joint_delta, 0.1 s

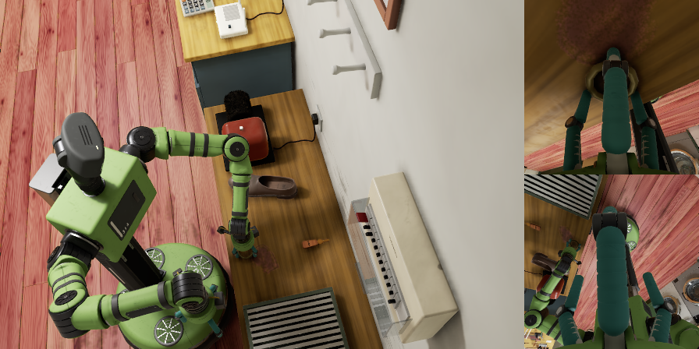R joints 137 30 -123 72 -51 98 -147, 507 -213 1248, 0 0 -100, 0 -100 0, 102. L joints 73 33 -125 95 -113 49 -81, 394 166 711, 0 0 -100, 40 -92 0, 66. Torso joints 769. Camera 851 -426 2498, -25 45 -86, 92 37 -8

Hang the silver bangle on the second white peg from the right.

R501501500501500500501500 L547530507564515535505490
